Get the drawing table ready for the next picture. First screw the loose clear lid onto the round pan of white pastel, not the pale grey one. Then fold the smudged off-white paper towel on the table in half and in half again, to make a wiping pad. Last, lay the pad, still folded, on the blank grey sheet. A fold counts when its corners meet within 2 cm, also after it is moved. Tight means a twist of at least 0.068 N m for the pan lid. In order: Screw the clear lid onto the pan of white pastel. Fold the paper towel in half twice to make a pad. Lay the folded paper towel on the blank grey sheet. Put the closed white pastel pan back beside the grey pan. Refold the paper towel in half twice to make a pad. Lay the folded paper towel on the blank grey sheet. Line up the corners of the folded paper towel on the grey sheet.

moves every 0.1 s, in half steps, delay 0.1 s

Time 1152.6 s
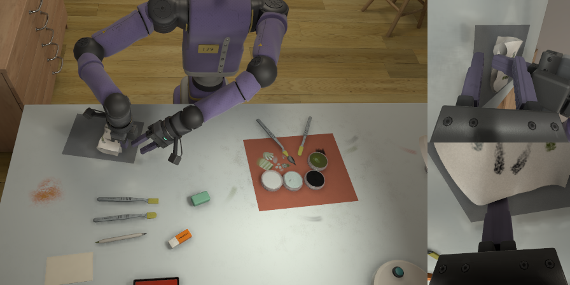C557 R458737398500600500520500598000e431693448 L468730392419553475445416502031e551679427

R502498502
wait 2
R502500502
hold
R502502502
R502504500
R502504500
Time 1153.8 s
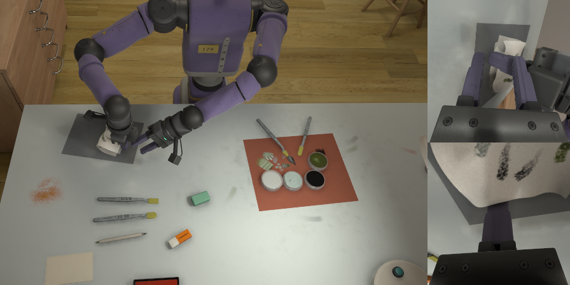C557 R458739398500600500520500598000e432693448 L468731392419553475445416502030e551679427

hold
hold
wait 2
R502502504500498500510
R501502506500496500506
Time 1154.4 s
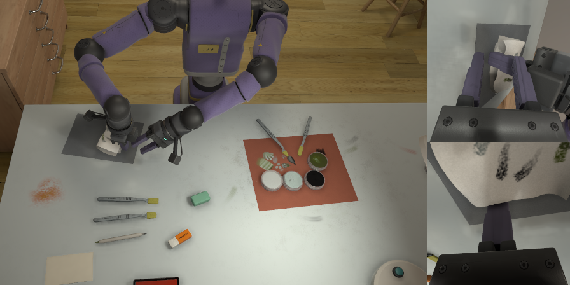C557 R458739397500600500519500598000e432693448 L468731392419553475445417502030e551679427

R501500510500494502500
R501500514500492502500
R501502516500490502500
R501500514500490502500
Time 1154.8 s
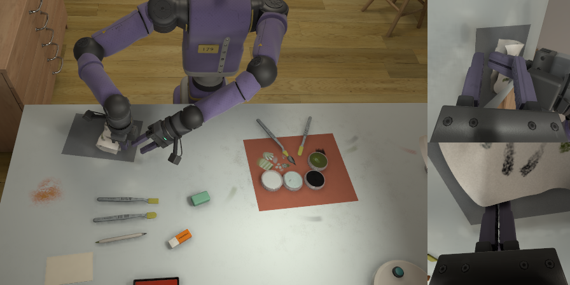C557 R458739399500600500515500599002e431693449 L468731392419553475445417502030e551679427

R501500512500492500500
R501500510500494500500
R501496506500496502500
R504492504
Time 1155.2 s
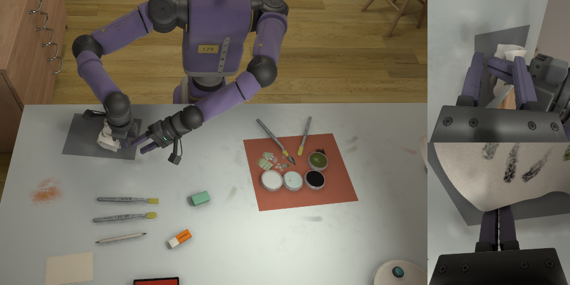C557 R457740401500600500510500600002e430693450 L468730392419553475445416502031e551679427

R504486502
R504482502
R504480502
R504480502
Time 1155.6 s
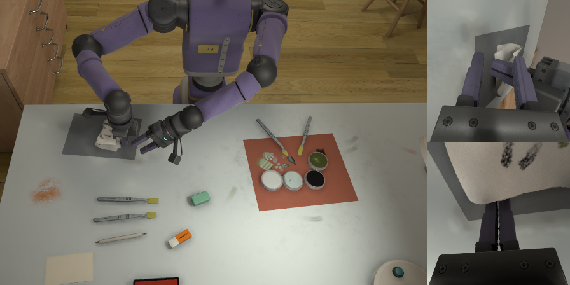C557 R458737401500600500509500600002e430692450 L468730392419553475445416502031e551679427

R504476504
R502470504
R496470506500498498500
R489476509500498496508
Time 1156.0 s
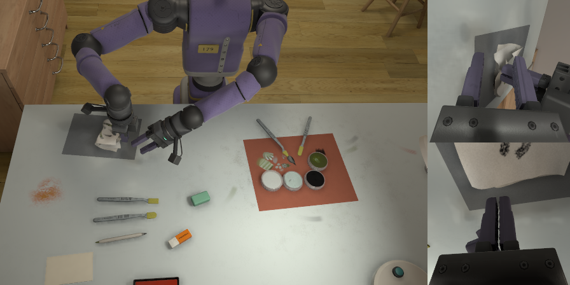C557 R458731401500600500509500600002e430690450 L468730392419553475445416502031e551679427

R477486516501498492500
R466494523499494490509
R462498527499494488500
R462500527499494488503
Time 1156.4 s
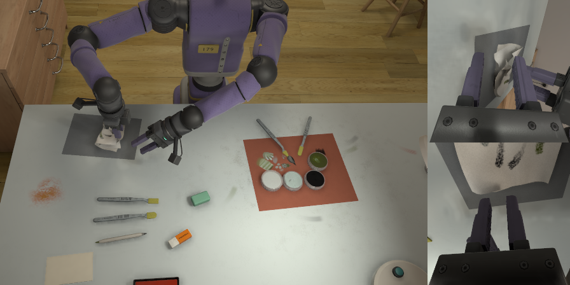C557 R452729405507600500505500600017e425686458 L468730392419553475445416502031e551679427

R468500521499494490500
R479498514499496494500
R489498507
R498498504
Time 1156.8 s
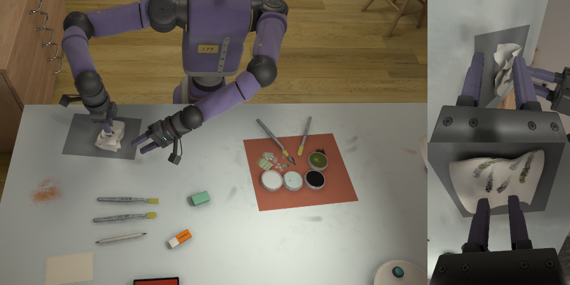C557 R445729408514599499502501600020e423683463 L468730392419553475445416502031e551679427

hold
hold
R499504508 L497500506502500500496
R495510516 L493502507504498500488
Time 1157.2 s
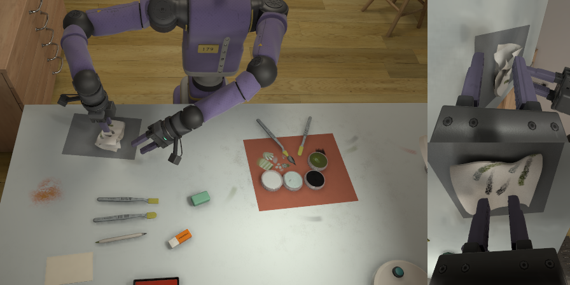C557 R445730409513599499502501600020e423683464 L467731392419553475445416501031e551680427

R488518521 L489504511506496501500
R486522521 L485506513508496503492
R491520515 L483508513510496503500
R497514510 L485510513510496501489
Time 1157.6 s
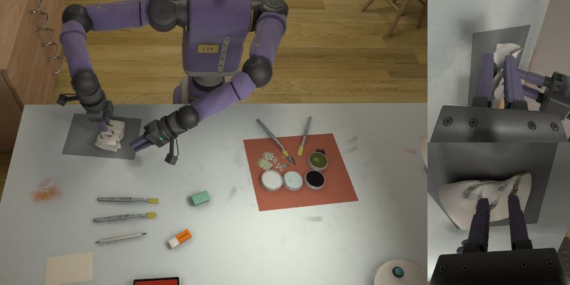C557 R442734412513599499502501600020e422681467 L464733394419553476446416494011e547681428

R499514506 L485510513510496501500
R502512502500500500500 L485508513508496503500
R502512502 L489504511506498503500
R502512504 L493502507506498501500
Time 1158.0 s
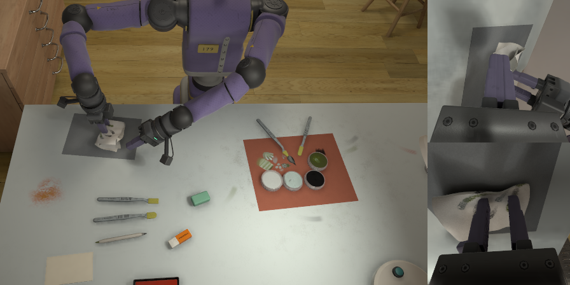C557 R442738413514599499502500600020e422681467 L460735396419554478447416487000e544684429

R502510502 L497500506
R500506502
hold
R502500502
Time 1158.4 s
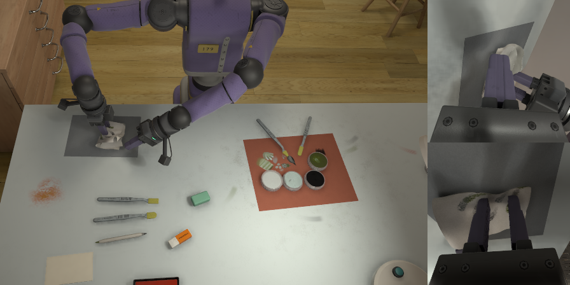C557 R442739413514599499502500600020e422682467 L459735396419555478447416486000e543684429

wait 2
L501496506500500500510
L499496508500500500520
L497494508
L497492508498500500516
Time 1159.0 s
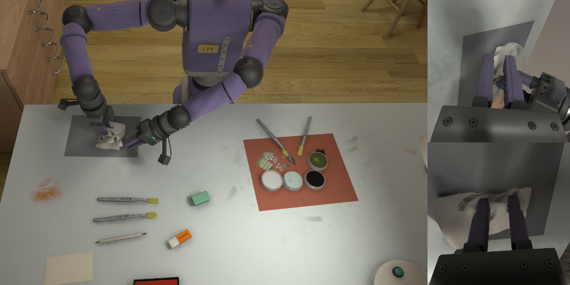C557 R442739413514599499502500600020e422682467 L459735396419555478447416485020e543683429

L497492508
L499494508
hold
L502496504
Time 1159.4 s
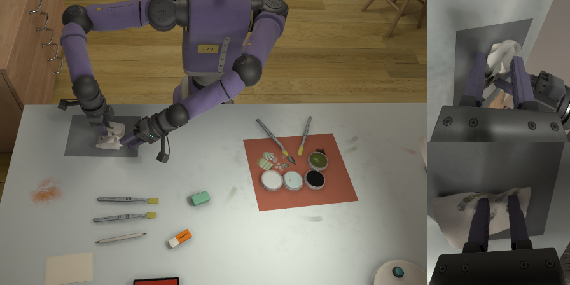C557 R442739413514599499502500600020e422682467 L458734397419555478447416486027e542682429

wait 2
L499498506500500502495
L496496506500500502486
L492496505500500500500
L488496505
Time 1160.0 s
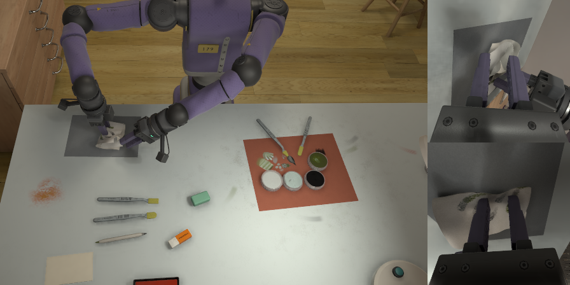C557 R442739413514599499502500600020e422682467 L457734397419554478448416486013e541682430

L488500505
L488502505
L487504507e491532509
L491504507e497536508
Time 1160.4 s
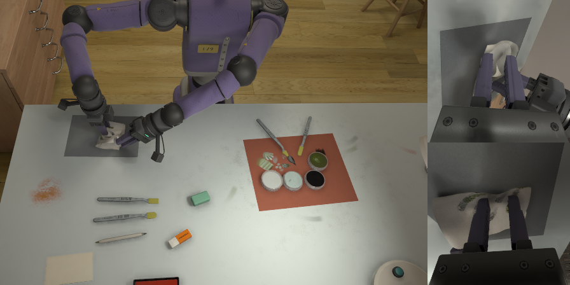C557 R442739413514599499502500600020e422681467 L453735398419554478447416486013e538686431

L497502508e498524504
L499500514e498512502
L499496516e498506502
L501496514
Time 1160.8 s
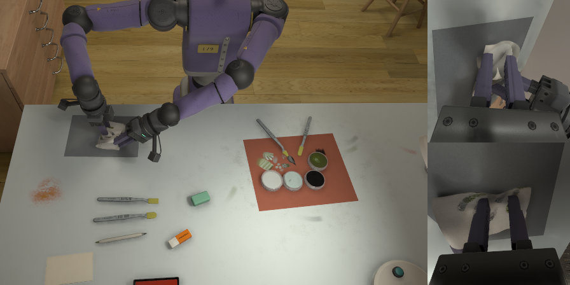C557 R442739413514599499502500600020e422681467 L452736399419554478447416486013e538688432

L503498510500500500497
L503496506500500500509
L503496506500500500490
L503498506500500500503
